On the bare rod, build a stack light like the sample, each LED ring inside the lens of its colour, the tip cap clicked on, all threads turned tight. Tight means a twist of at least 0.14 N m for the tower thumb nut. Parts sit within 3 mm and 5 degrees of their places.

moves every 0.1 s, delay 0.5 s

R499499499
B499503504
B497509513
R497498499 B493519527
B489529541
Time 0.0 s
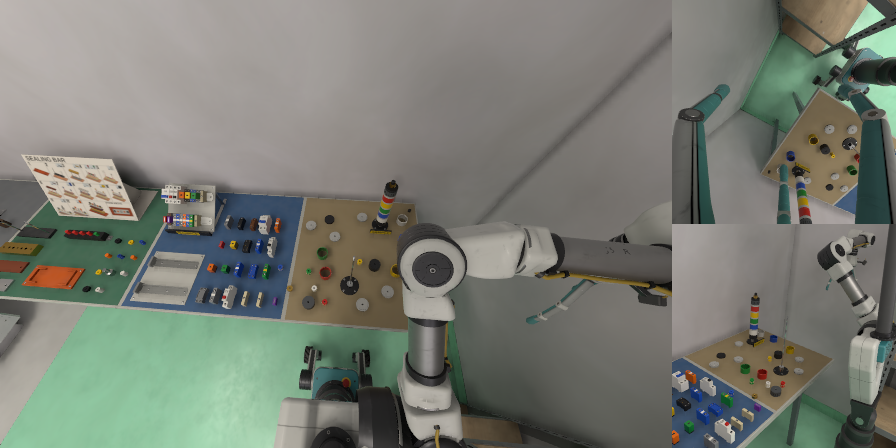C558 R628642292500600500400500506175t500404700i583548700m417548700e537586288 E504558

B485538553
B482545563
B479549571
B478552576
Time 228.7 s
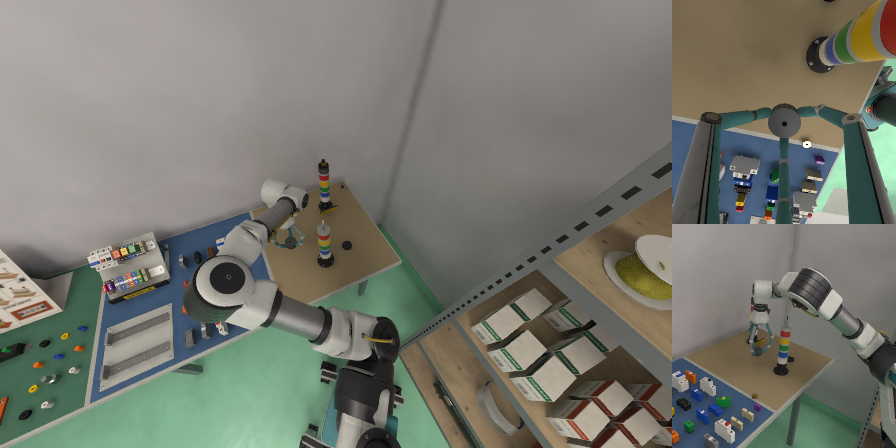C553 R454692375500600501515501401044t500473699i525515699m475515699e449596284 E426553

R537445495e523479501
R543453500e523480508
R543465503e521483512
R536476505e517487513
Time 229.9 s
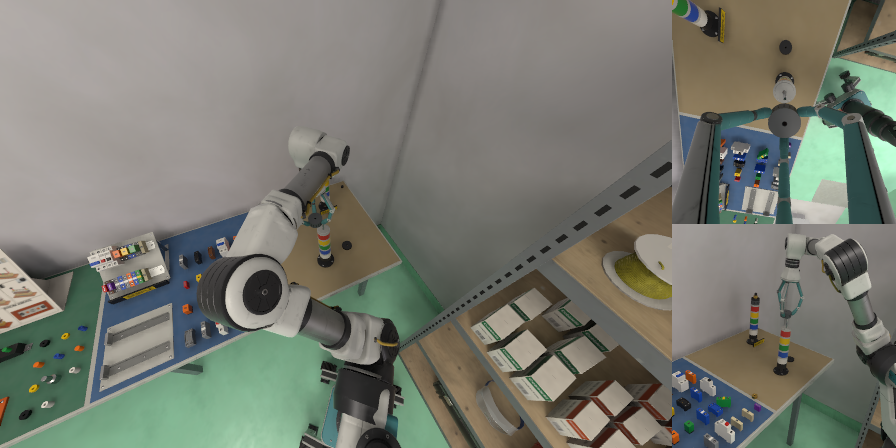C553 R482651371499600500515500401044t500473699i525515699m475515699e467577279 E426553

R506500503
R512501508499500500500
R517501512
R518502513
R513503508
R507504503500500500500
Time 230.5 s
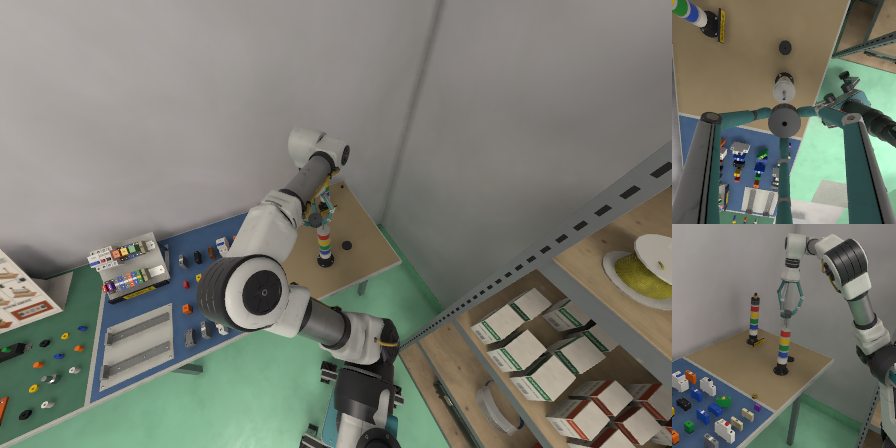C553 R483651371500600500515500401044t500473699i525515699m475515699e468577279 E426553

R502505499
R500507498t500509498m514492495
R501517498
R501527498
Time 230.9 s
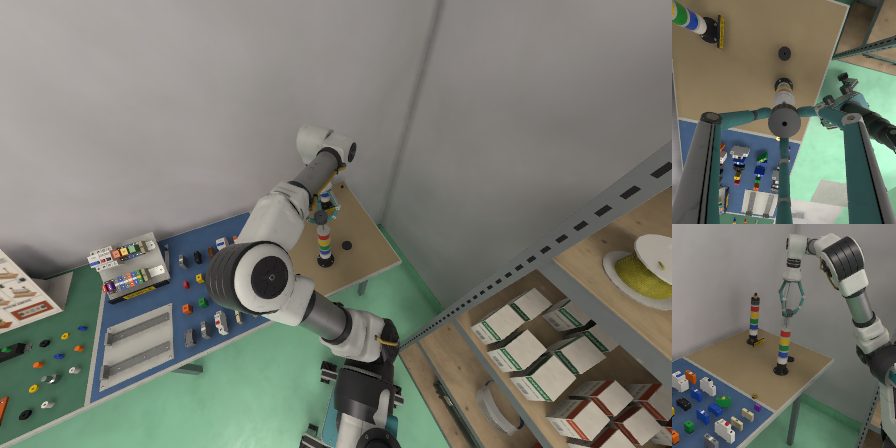C553 R488652376500600499515499401044t500473699i525515699m475515699e469576285 E426553

R501532498e495505510
R501529499
R501521499
R501514498
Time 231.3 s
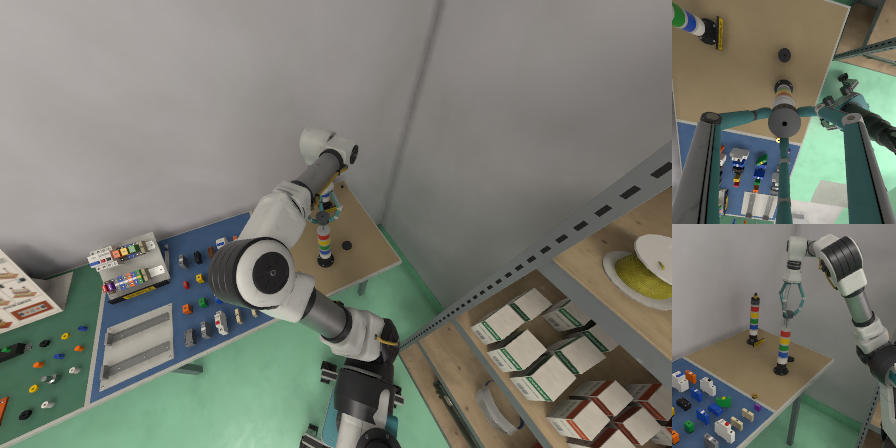C553 R488656376500600499515499401044t500473699i525514699m475515699e469577286 E426553

hold
hold
R501499499
hold
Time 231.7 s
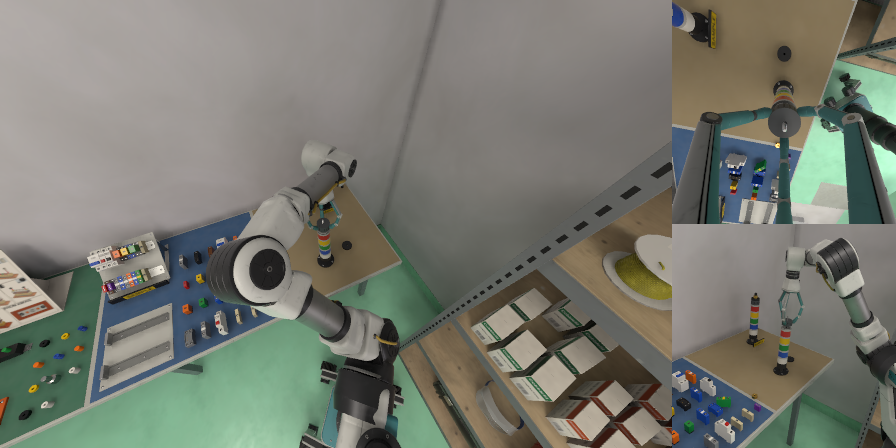C553 R488666376500600499515499401044t500473699i524514699m475515699e467578287 E426553

hold
hold
Rt500507499i491494498m510494498
R501498499t500502499i497498499m503498499
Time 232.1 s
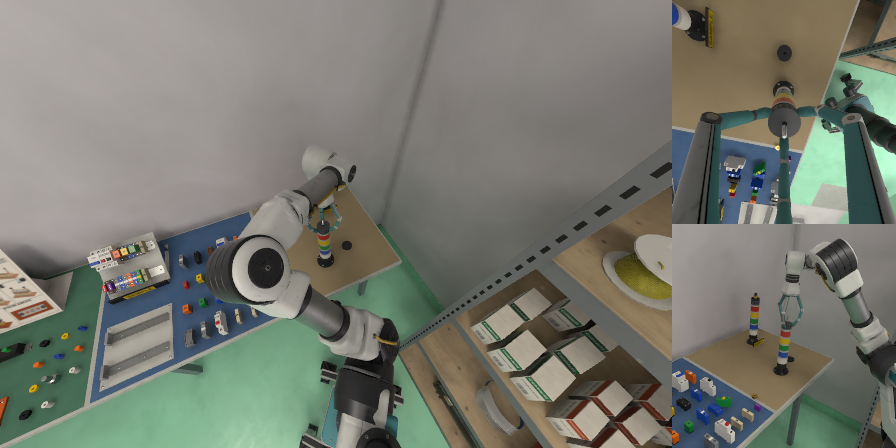C553 R488668376500600499515499401044t500473699i525514699m475515699e467579288 E426553

Rt500499500i501500500m499500500
R501496498t500499500i501501500m499501500
R501487498t500498500i501501500m499501500
R501475498t500498500i502501500m498501500
R501463499t500494500i505503500m495503500
R500457499t500492500i507504500m494503500
R501462501
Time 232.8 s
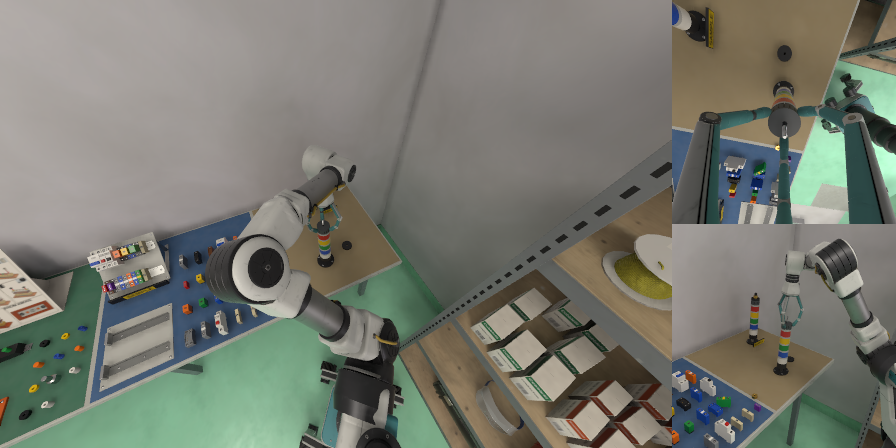C553 R488668376500600499515499401047t500471699i526515699m473515699e467579288 E426553

R501473506499501500500e508496511
R502489518499503500500t500499501m499501501
R503502530500505500500
R505519538500506500500
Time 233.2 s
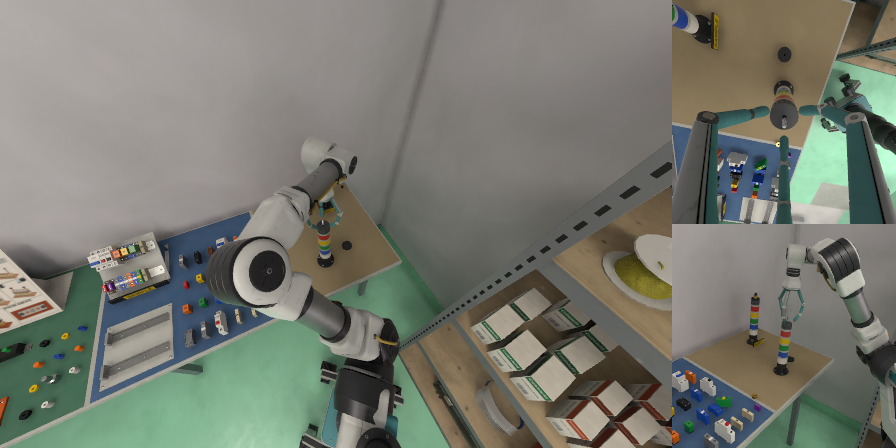C553 R488658376500600499515499401058t500465699i531518699m469518699e468577286 E426553

R507533539501508500500
R509545535501509500500
R512553528501511500500e495518539
R514557520501512500500
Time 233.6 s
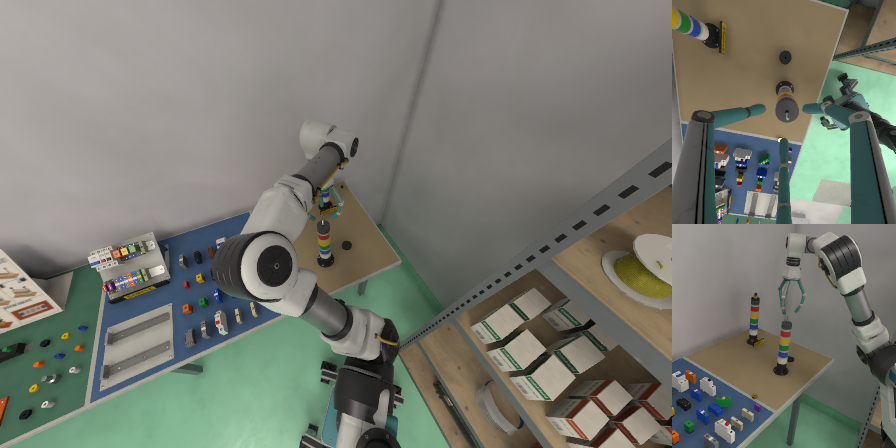C553 R489652383500600499511499401065t500461700i533520699m466520700e470577292 E426553

R517559513501514500500
R520559507501514500500
R522559502501515500500
R524559498501514500500
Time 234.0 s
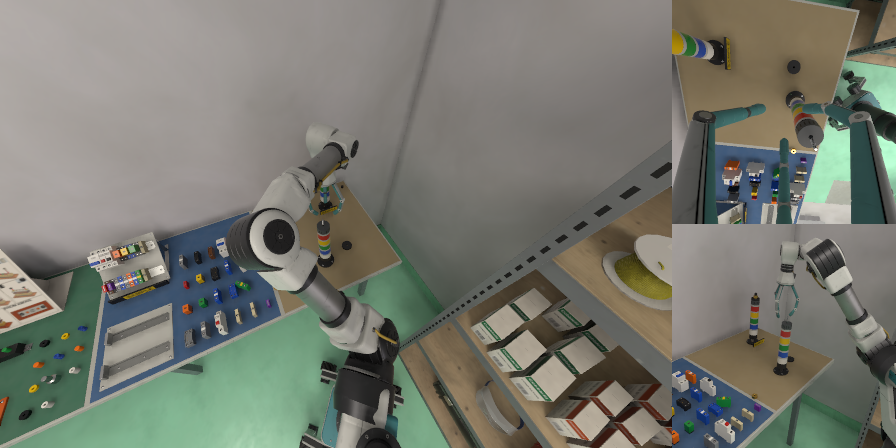C553 R492669395500600498500498400065t500461700i533520699m466520700e469582305 E426553

R526558495502514500500e500517526
R527558493501512499500e504516527
R527557492501511499500e506516529
R526555491501510499500
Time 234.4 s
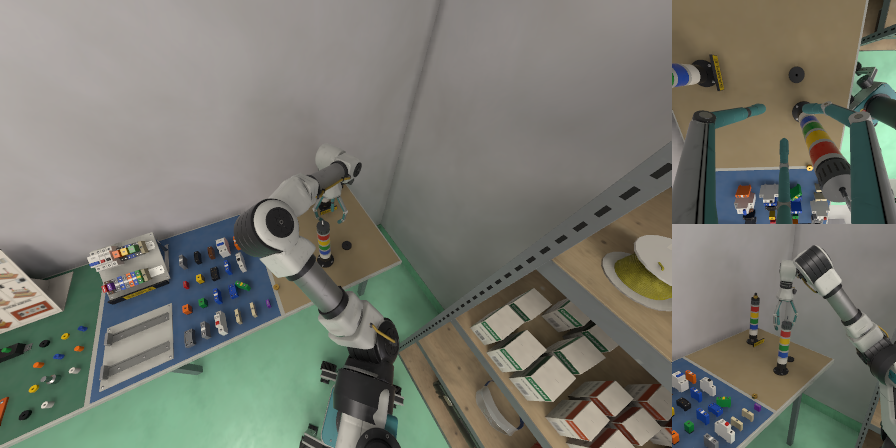C553 R498690398500600499483499401065t500461700i533520699m466520700e467588315 E426553

R524551492501509500500
R519542493501506500500
R513531495501504500500
R507517497
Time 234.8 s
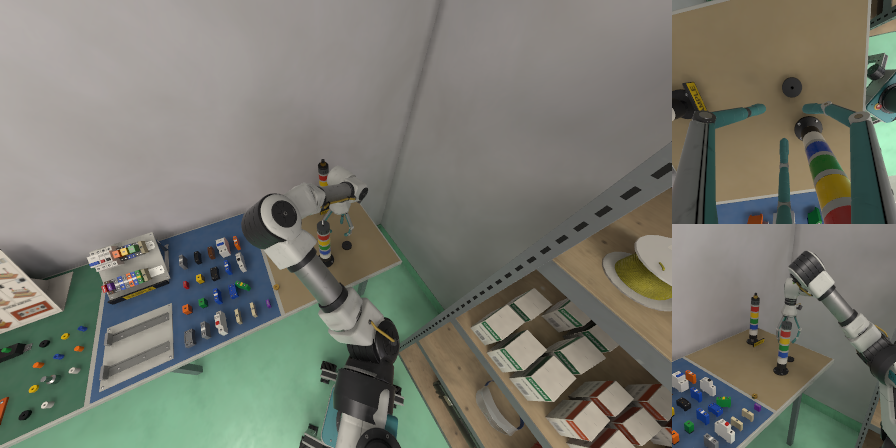C553 R507711396500600499469500405065t500461700i533520699m466520700e467593323 E426553

hold
hold
R500498498500500500500
hold
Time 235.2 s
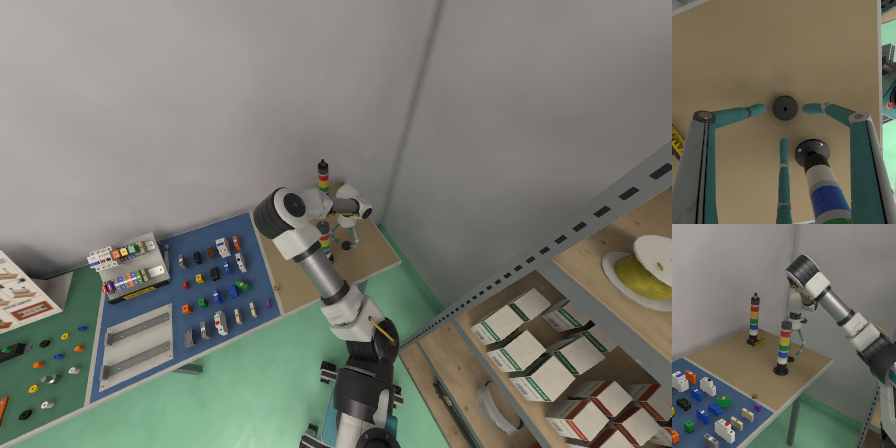C553 R513725394500600500462500408065t500461700i533520699m466520700e470598331 E426553

hold
hold
R500505499
R500512499
R501516499
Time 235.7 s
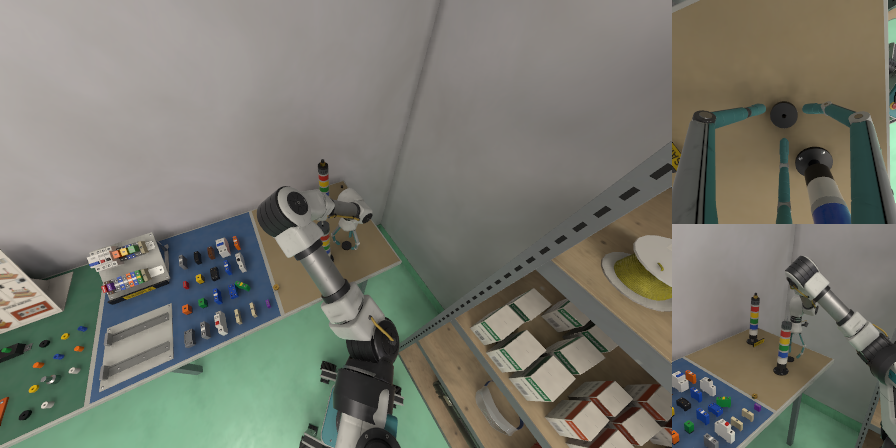C553 R513726394500600500461500408065t500461700i533520699m466520700e470598332 E426553

R501515499
R501509498
R501504498500500500500
hold
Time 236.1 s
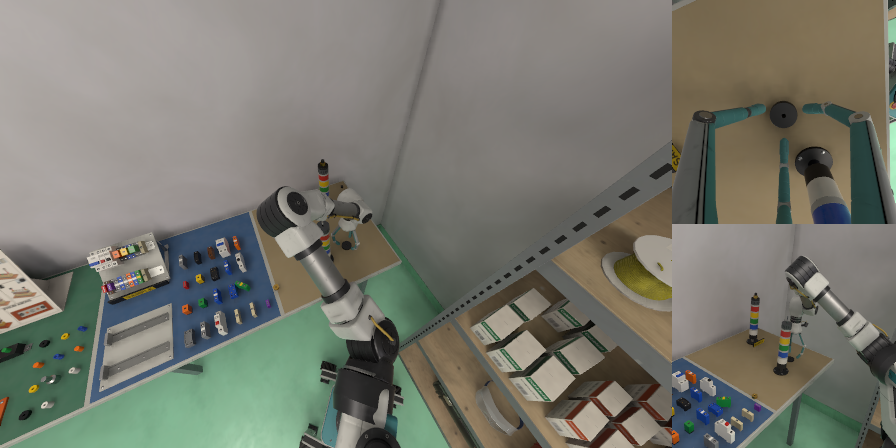C553 R513728394500600500461500408065t500461700i533520699m466520700e470599333 E426553

hold
R500498499
Rt500503500i498499501m503498500
Rt500509500i493496501m507495500
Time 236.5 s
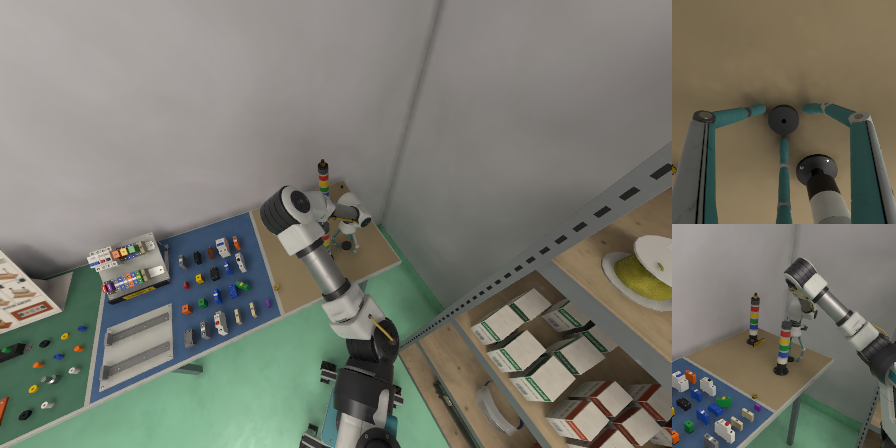C553 R513732394500600500461500408065t500461700i533520699m466520700e471600335 E426553

Rt500511500i490494500m510494500
Rt500505499i495496499m506497499
Rt500502500m502499500
Rt500504499i496498499m504497499
Rt500509498i489495498m509494498
Rt500512497i484492496m515491496
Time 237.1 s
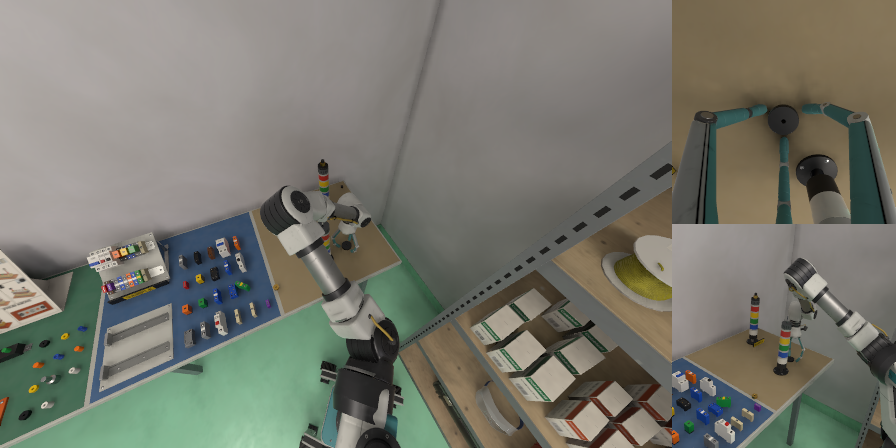C553 R513732394500600500461500408053t500468700i529517700m471516700e471600335 E426553

R501497499i485491496
R500486499i486491496m515492495
R499472500
R496454502
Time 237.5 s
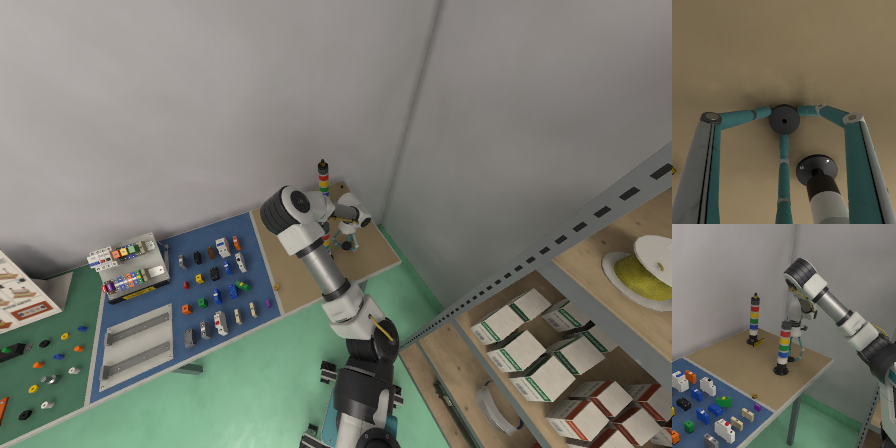C553 R513732394500600500461500408045t500472699i525515699m475514700e471600335 E426553

R492442503m514492496
R488434502
R486432499
R485431496
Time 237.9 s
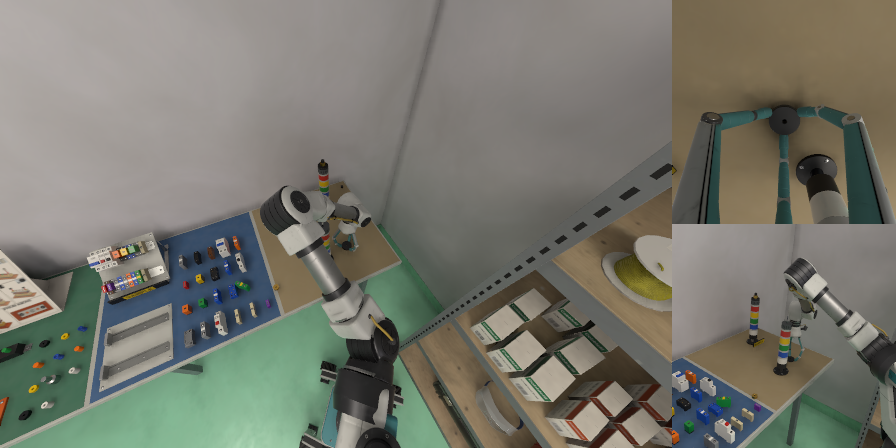C553 R513729394500600500461500408043t500473699i525514699m475514699e470599333 E426553

R484432495e496486474
R483432494
R483432493
R482432492
